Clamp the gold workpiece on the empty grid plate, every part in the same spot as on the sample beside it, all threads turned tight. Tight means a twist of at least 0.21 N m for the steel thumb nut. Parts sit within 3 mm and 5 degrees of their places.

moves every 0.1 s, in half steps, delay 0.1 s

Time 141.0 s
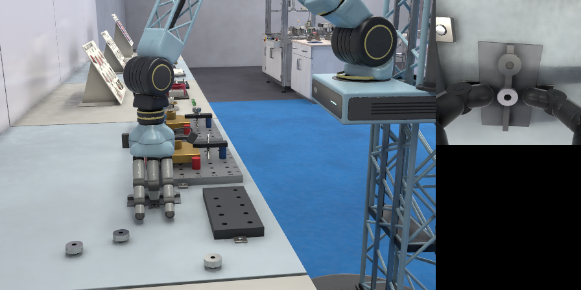C515 R464606520500600500512500401032t500471658i530624658m500526660r470625657e514445571

Rm500496500
Rt500503500m500496500
Rm500496500
Rt500503500m500496500
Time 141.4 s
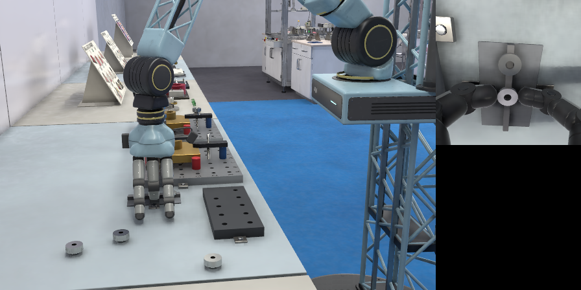C515 R464606520500600500512500401022t500475658i530624658m500521660r470625657e514445571

Rt500499500m500499500
Rt500501499i500498501m500497498r500496504
Ri500494505m500496498r500493506
Rt500503499i500492506m500495498r500493506
Ri500495504m500496499r500492506
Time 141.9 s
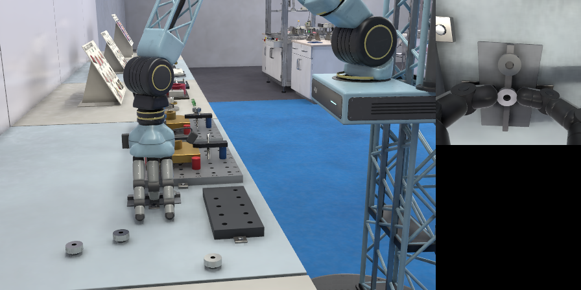C515 R464606520500600500512500401020t500475657i530617663m500519659r470620661e514445571

Ri500496503r500492506
Rm500496499r500492506
Rt500503499i500497502r500492505
R501492503i500497502m500495498r500493505
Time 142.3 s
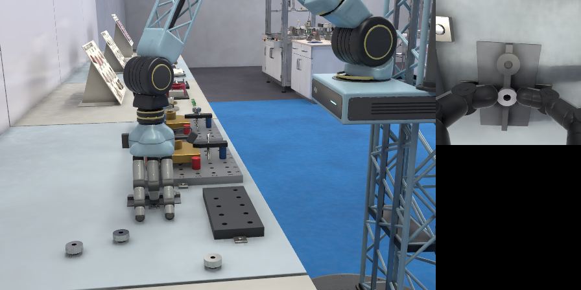C515 R464606519500600499512499401020t500476657i530614666m500519660r470614666e514445571

R501476503
R501452503r500494504
R500426500t500502500i500504497m500497499r500499500
R507412513i500506496r500502498
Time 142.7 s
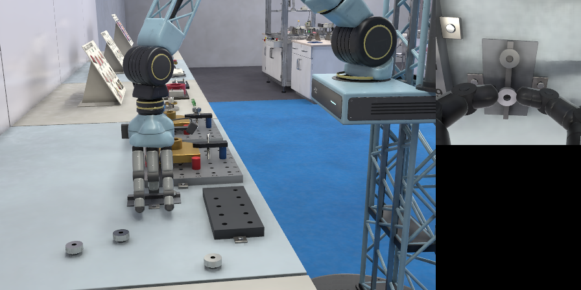C515 R464598520500600499512499401020t500476657i530607671m500519660r470606671e516441573

R517410538500498500500i500507495r500503498
R529424566500496500500i500507495
R543448589501496498500
R550472601501494498500t500503499i500503498m500496498r500499501
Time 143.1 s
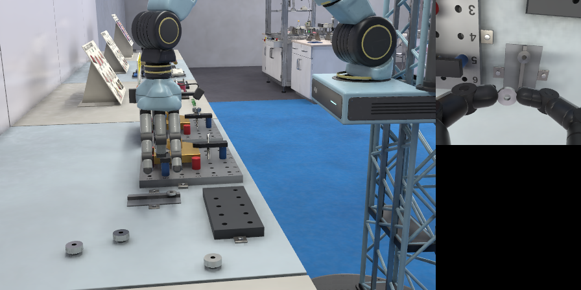C515 R469581530499600499514499401020t500476658i530613667m500519660r470609669e527429582

R553486605501494498500i500500499m500495498r500498501
R552492606501494498500t500504499i500498501
R552496606501494498500i500496502m500494498r500498501
R552498606501494498500i500492505r500496502
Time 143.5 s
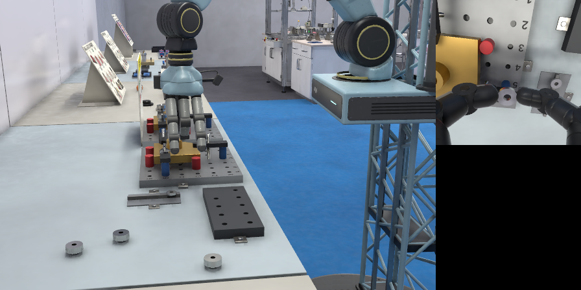C515 R480578552500600499519499402019t500476658i530613666m500519660r470607670e538419595

R552500606501494498500i500492505r500495503
R548504600503496499500i500492505
R543512589503496499500i500494503r500496502
R531518563t500502499m500495498r500498501
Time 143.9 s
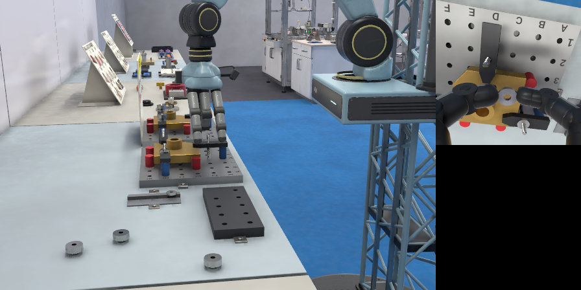C515 R491578575500600499523500403019t500476658i530604672m500519660r470602673e547413605

R516524535500498500500t500503498m500495497
R505524512t500503499r500501499
R501520503t500502499i500503498m500496498r500504498
R502512501i500506497r500506497
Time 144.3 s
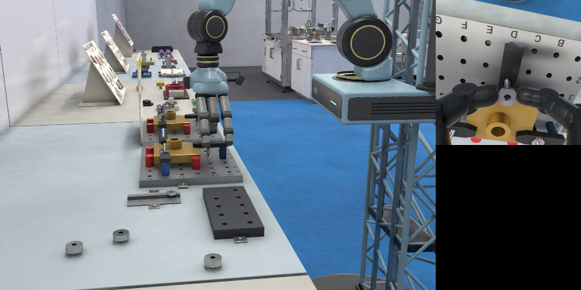C515 R495583581500600499524499403019t500476658i530601673m500519660r470601673e547413609

Ri500507496r500506496
Ri500506497r500505497
hold
hold
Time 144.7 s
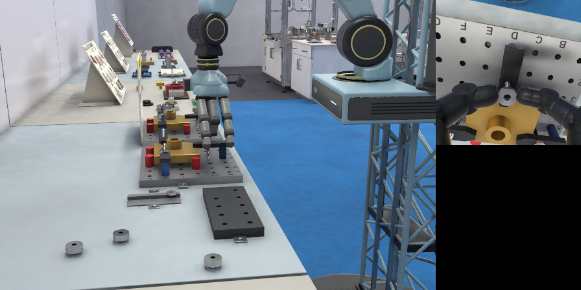C515 R495584581500600499524500403020t500476658i530609669m500519660r470608669e545414608

R498502499501500498500
R498506499
R500510500
R500512500
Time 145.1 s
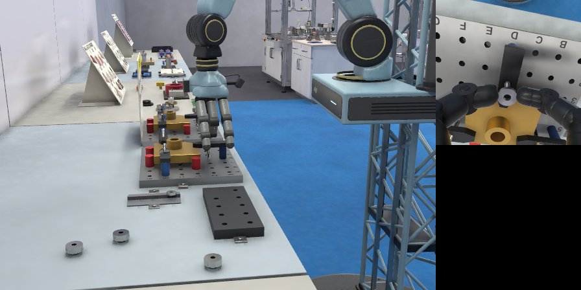C515 R495585581501600500524500403020t500476658i530610669m500519660r470610669e544414608

R500522500
R500528500
R500520500
hold
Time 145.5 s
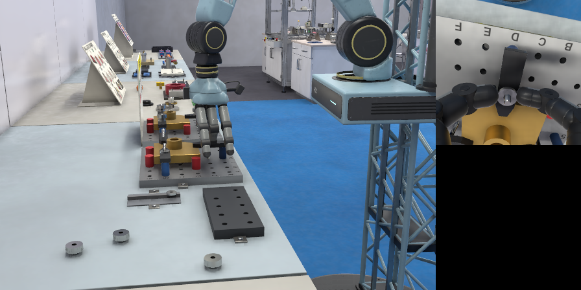C515 R495590581501600500524500403019t500476658i530610669m500519659r470610669e540417607

hold
Rt500501500m500499500
R502500501t500501500
Rt500499500m500501500
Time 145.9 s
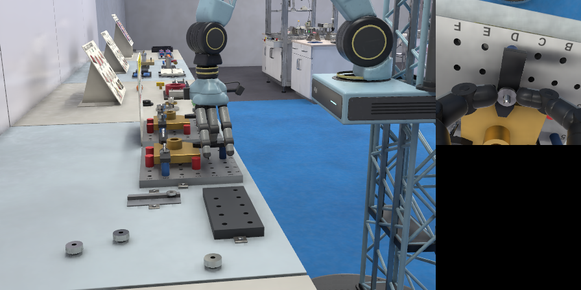C515 R495590581501600500524500403020t500475658i530610669m500519659r470610669e540417607

R500500500
Rt500499500m500501500
Rt500498499m500502500
Rt500494500i500501499m500506500r500501499
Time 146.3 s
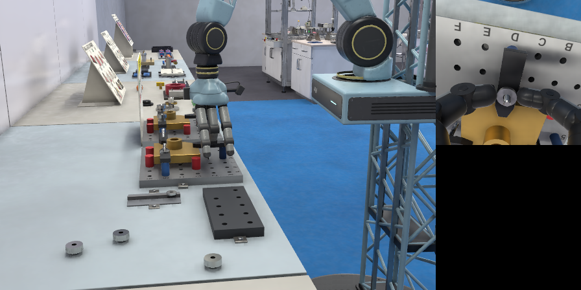C515 R495590581501600500524500403022t500474658i530610669m500520659r470610669e540417607

R500496500t500494500i500508495m500509501r500508494
R500482500t500497500i500511492m500506501r500511492
R499466497i500510492r500511492
R494454481t500501500r500508494
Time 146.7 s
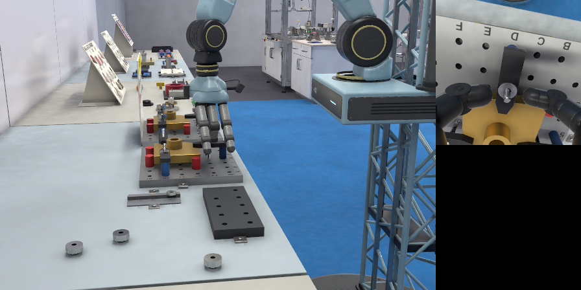C515 R495587581500600500524500403035t500469658i530618663m500527659r470618662e541416607

R487450460500502500500i500505496
R475460425500504500500i500508493r500502498
R466478398500506500500i500505496e488510449
R460494384501506498500i500504497r500502498e470520440
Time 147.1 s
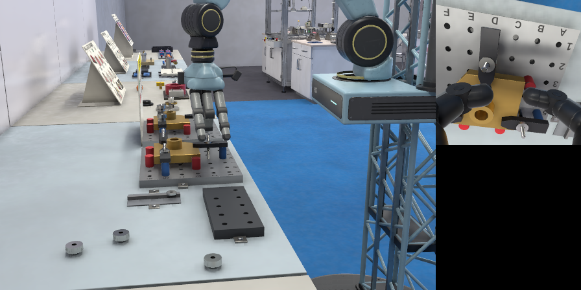C515 R491578569500600500522500402034t500470658i530623659m500527660r470623659e547413605

R461502382500506500500r500503497e458528441
R460510384500506500500
R462520385499508502500
R463534387499506502500
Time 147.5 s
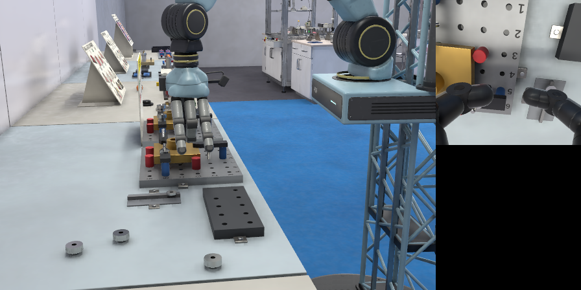C515 R482579544501600501517501401034t500470658i530624658m500527660r470622659e539418592

R465546395499506502500
R473562419
R481574444497502501500
R489564472497502501500
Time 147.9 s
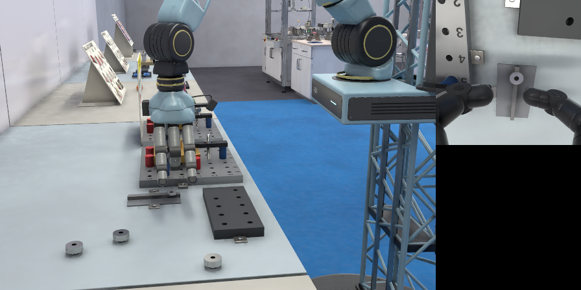C515 R475591523501600501513501401034t500470658i530624658m500528660r470622659e527430577

R496546491
R500528500
R501516503
R501508503
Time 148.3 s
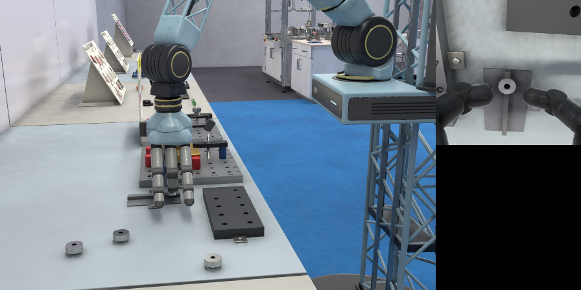C515 R474600521501600501512500401034t500470658i530624658m500528660r470622659e521437572

hold
R500500500
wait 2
R500502500
R500506500499500502500
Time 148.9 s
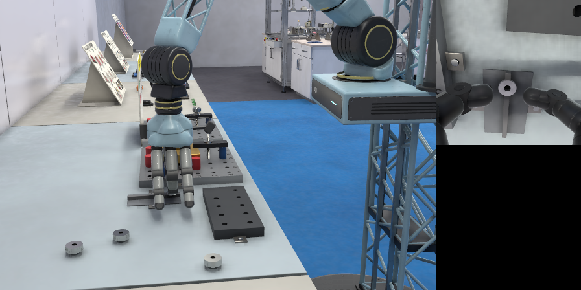C515 R474600521501600500512500401034t500470658i530624658m500528660r470622659e521438571

R500520500
R500530500
R500526500
R500514500
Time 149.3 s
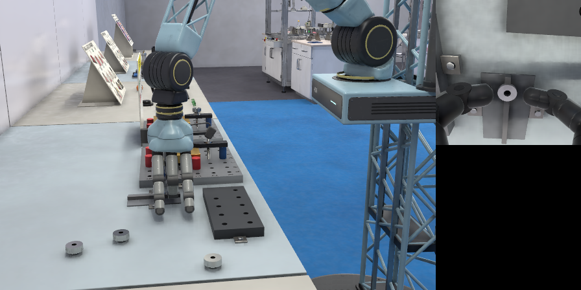C515 R474604521500600500512500401034t500470658i530624658m500528660r470622659e519440570

hold
hold
Rt500503500m500497500r500503497
Rt500505500m500496500
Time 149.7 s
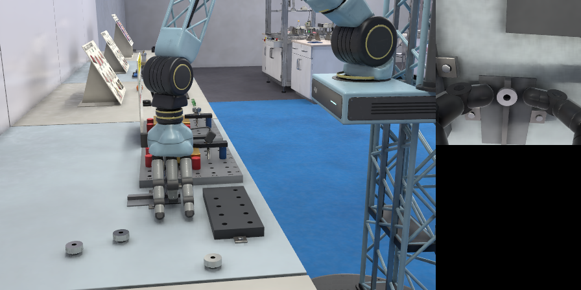C515 R474606521500600500512500401034t500470658i530624658m500527659r470622659e518441569

hold
Rm500496501r500503497
Rt500502501m500496501
Rt500502501m500496501
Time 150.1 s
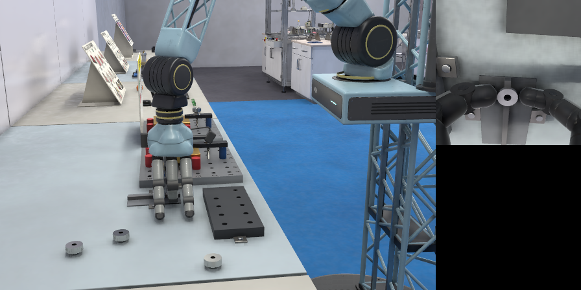C515 R474606521500600500512500401025t500475658i530624658m500523660r470621660e518441569

R499502502t500503500m500495500
Rt500504500m500499500
Rt500500499i500500499m500498499r500503497
Rt500501499i500497503m500496498r500499500
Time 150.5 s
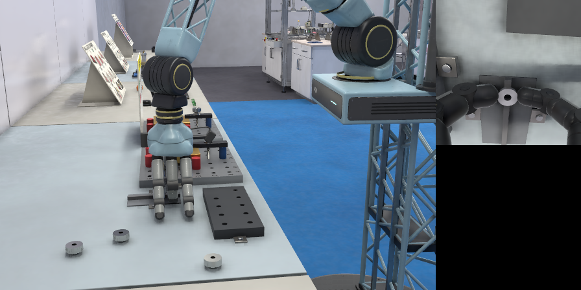C515 R474606521500600500512500401021t500476658i530624658m500520660r470621660e518441569

Ri500494505m500495498r500496503
Rt500502499i500493505m500495498r500495504
Ri500493505r500496503
Rt500503499i500492506r500496503
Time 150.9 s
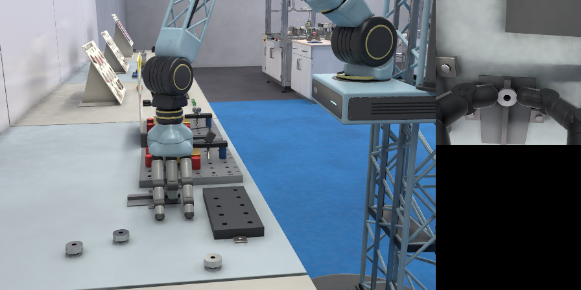C515 R474606521500600500512500401020t500476657i530616664m500519659r470615665e518441569

hold
R501492503i500492505r500497502
R501474503i500495504
R501446503i500496503
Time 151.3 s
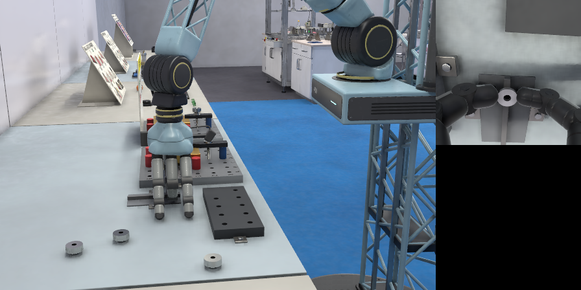C515 R474604521500600499512499401020t500476657i530610669m500519659r470610669e518440570

R502418501t500502499i500497501m500497499r500503498
R496404521502512501500i500503498r500506496
R490410555501532498500i500504497r500507495
R485430589501552498500i500501499m500496499
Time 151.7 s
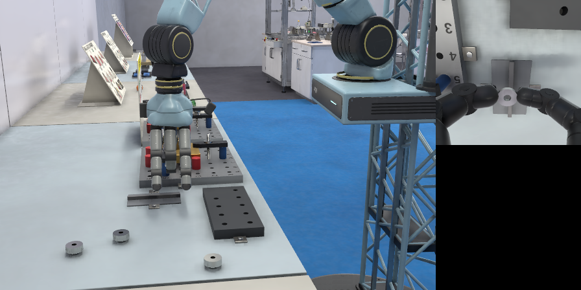C515 R474587524499600500506500400020t500476657i530610669m500519660r470611668e527431575

R482456612501566498500i500500499r500501499
R482476621500572500500t500503499i500497502m500495498
R479488626500572500500i500494503r500499500
R479494626499572497500i500493504
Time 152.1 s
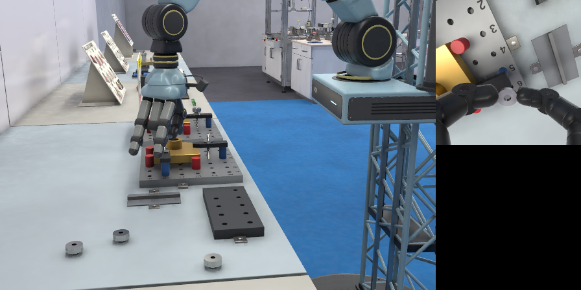C515 R470578548499600500458499409020t500476657i530609669m500519660r470610669e535422586

R477498625501574498500m500495498r500502499
R479500626500574500500i500496502
R480500624500572500500
R480502620501568498500
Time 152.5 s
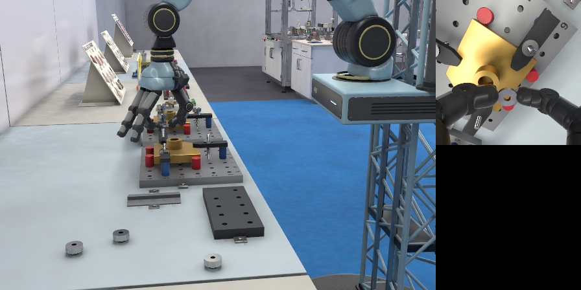C515 R466578575499600499416499446019t500476657i530602673m500519660r470609670e537419594

R481508609503564499500
R487516583502550501500
R494524548502528501500
R496526521502510501500
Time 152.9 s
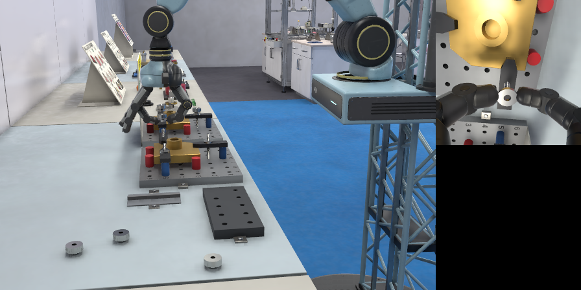C515 R462580596500600500401500485019t500476657i530601673m500519660r470609669e535420599

R498522504500502500500
R500512500500500500500t500502500i500501500m500496499r500503498
Ri500504498m500497499r500504497
Ri500506497r500505496
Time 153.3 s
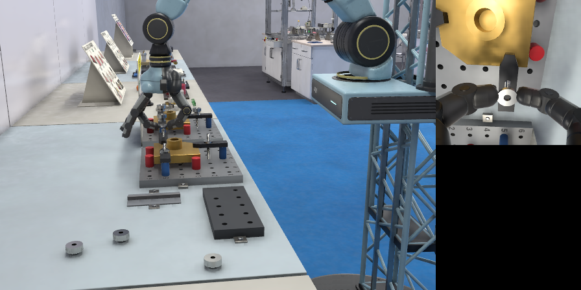C515 R462584598500600500401500488020t500476658i530602673m500519660r470610669e532422599

Ri500506496r500505496
Ri500505497
R500502500
R500506500
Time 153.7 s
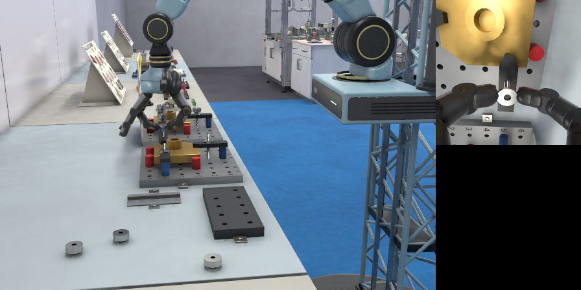C515 R462584598500600500401500488020t500476658i530608669m500519660r470611668e532422599

R500510500
R500512500
R500516500
R500526500
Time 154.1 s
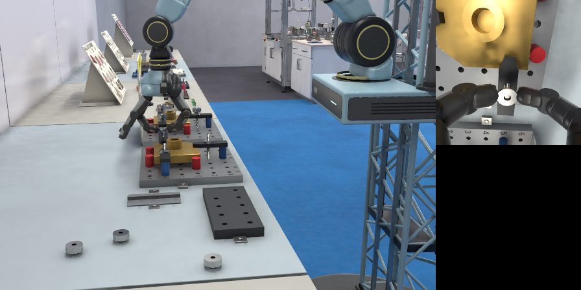C515 R462586597500600500401500488020t500476658i530610668m500519660r470612668e531423599

R500524500
R500512500
hold
hold
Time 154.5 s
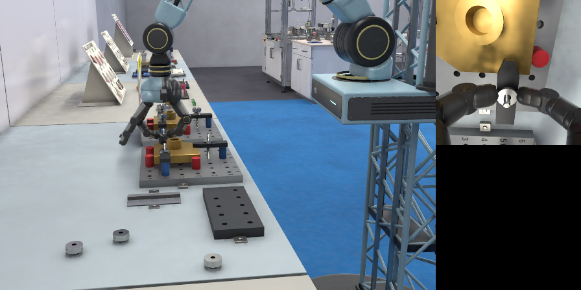C515 R462590597500600500401500488020t500476658i530610668m500519660r470612668e528425599

hold
Rt500501499i500501500r500504497
Rt500501500i500501500m500499500r500501499
R500498500t500499500i500499500m500501500r500500501
hold
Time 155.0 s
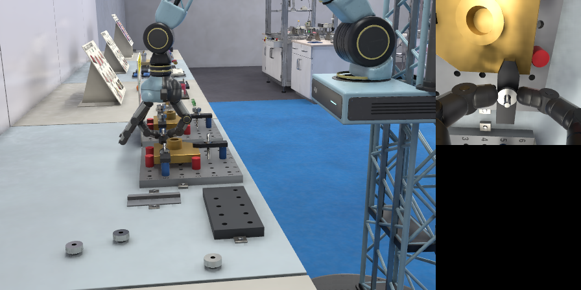C515 R462590597500600500401500488020t500476658i530611668m500519660r470612668e528425599

Rt500499500m500501500r500502499
Rt500498500m500501500
Rt500496500i500501500m500503500
R500496500t500493500i500506497m500507500r500505496
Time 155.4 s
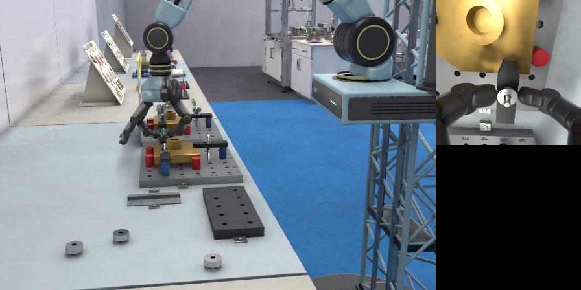C515 R462590597500600500401500488023t500475658i530609668m500521661r470611668e528425599

R500484500t500496500i500510493m500506499r500509493
R502470501i500510492r500510492
R502450501i500505496r500508493
R500434500i500503497r500505495
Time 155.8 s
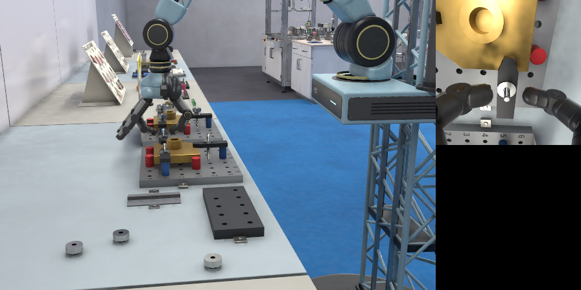C515 R462587597500600500401500488034t500470658i530616664m500527660r470619662e530423599

R500436500i500505496
R500450500i500506495r500502498
R500474500
R500492500
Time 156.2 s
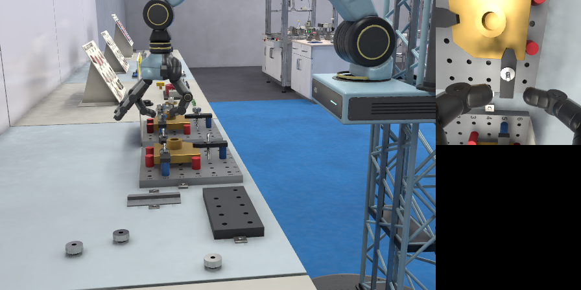C515 R462574597499600500401499488035t500470658i530622659m500528660r470624658e539417600

hold
Rr500501500
Rm500501501
Rt500493508i500496503m500507507r500495504
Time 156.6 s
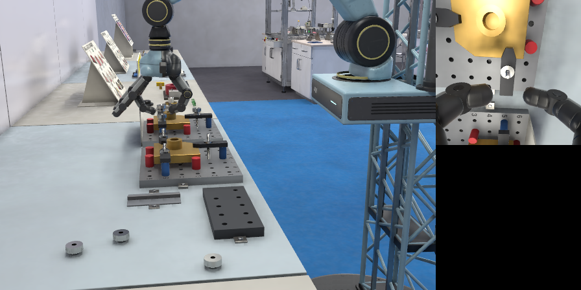C515 R462573597500600500401500488035t500470658i530624658m500528660r470625657e540417600

Rt500477517i500486510m500527517r500484512
Rt500456519i500481513m500548518r500474517
Rt500448510i500477512m500552509r500472516
Rt500464503i500488506
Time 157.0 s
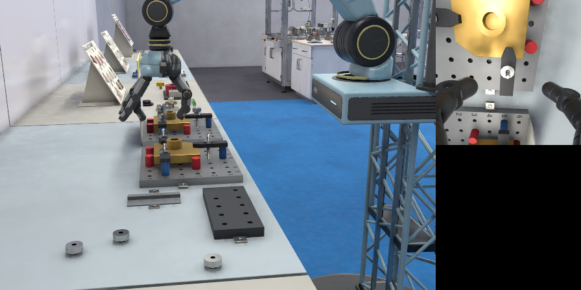C515 R462573597500600500401500488103t500439677i530603673m500565680r470605671e540417600

Rt500482499i500494502m500515498r500490505
Rt500490498i500496501m500505499
Rt500494498
R499498497t500499499i500495501m500498500r500497501
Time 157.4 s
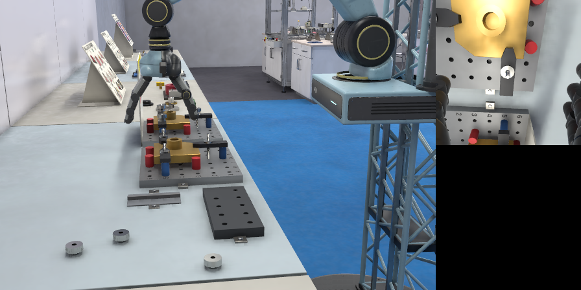C515 R462573597500600500401500488152t500410677i530592678m500590678r470591678e540417600

R496492482t500505499i500494500m500494500r500494500
R493486461t500508500i500492500m500491500r500491500
R488488429500498500500t500509499i500491499m500490499r500491499
R483496404t500509499i500490499m500490499r500491499
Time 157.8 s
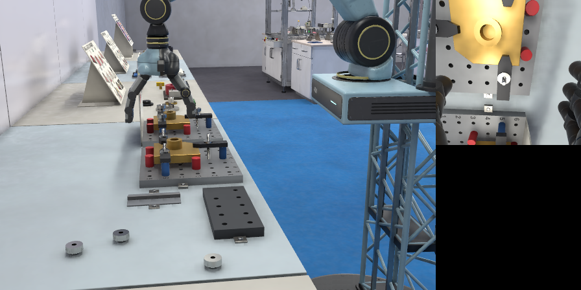C515 R461571592500600500401500488143t500415677i530583679m500582678r470583679e540417598

R479500386500496500500t500508500i500490500m500490500r500490500
R479502377500496500500t500507500i500490500m500490500r500490500
R479500377500496500500t500506500i500489500m500490500r500489500e487522437
R479500377t500507499i500489500m500489500r500489500
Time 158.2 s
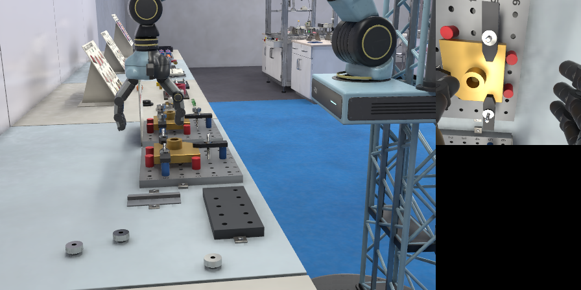C515 R456571567500600500401500485121t500425676i530570678m500569678r470570678e537420588

R479500377500496500500t500507499i500489500m500489500r500489500
R478500379499496502500t500508499i500489500m500489500r500489500
R479500377499496502500t500509500i500489500m500489500r500489500
R479500377t500509500i500489500m500489500r500488500
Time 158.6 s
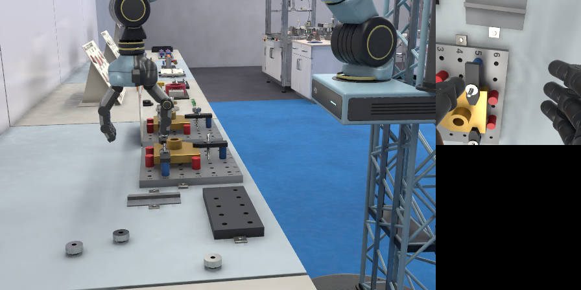C515 R451571540500600501402500483099t500433676i530556678m500556678r470556678e534426575

R479500377497496501500t500510500i500489500m500488500r500488500
R478500379497496501500t500510500i500488500m500488500r500488500
R478502379t500510500i500488500m500488500r500489500
R479504377500496500500t500510500i500488500m500489500r500489500
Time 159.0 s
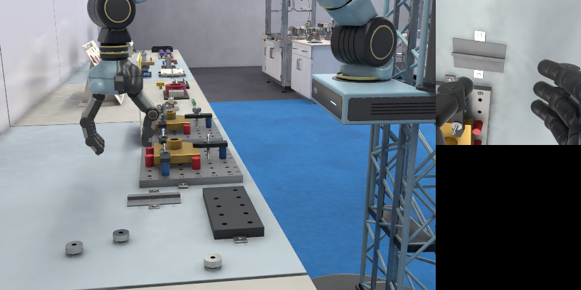C515 R446571514500600500402500480075t500444676i530543678m500542678r470542678e530434562

R478508379t500511500i500495500m500495500r500495500
R478512379499496502500t500511500i500495500m500496500r500495500
R480516380t500512500
R480522380497496501500t500507500i500499500m500500501r500499500
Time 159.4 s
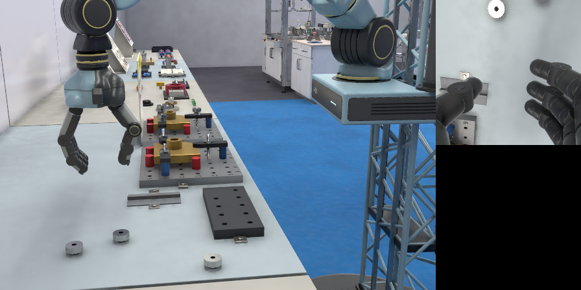C515 R442573487501600501402501478055t500456676i530534678m500534678r470534678e525447548

R480534385497496501500t500502500i500497500m500497500r500497500
R479548391t500501500i500499500m500499500r500499500
R485562410499498502500t500504500
R488568436t500502500m500499500
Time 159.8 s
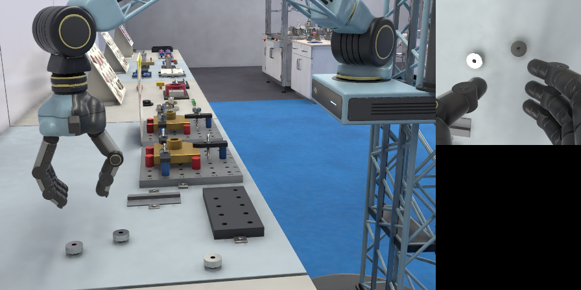C515 R437581462501600501403501476049t500460676i530532678m500532678r470532678e519467534

R493560465t500505499i500498499m500498499r500498499
R496544487496498503500t500502500i500501500m500501500r500501500
R498528499t500502500i500499500m500500499r500499500
R498516504t500501500i500501500m500501500r500501500
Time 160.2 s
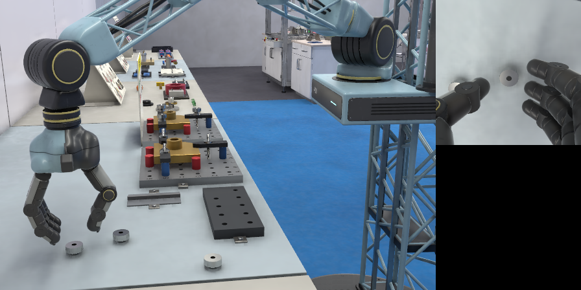C515 R436593455500600501403500475044t500464676i530531678m500532678r470532678e517482527

Rt500501500i500501500r500501500
R499502502
hold
hold
R497502501t500501500i500499500m500499500r500499500
